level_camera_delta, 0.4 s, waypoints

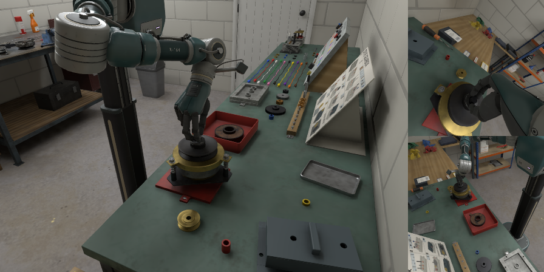R -25 374 645, 0 100 0, -46 0 -89, 17, tips 14 30 124, 24 61 125, 5 63 125, -11 43 56, -22 41 51. Base. Camera 534, -1 51 86, 100 2 0

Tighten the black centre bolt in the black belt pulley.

R500501500500451500506t501497501i500504501m500502500r500498503l500500501 B500500500
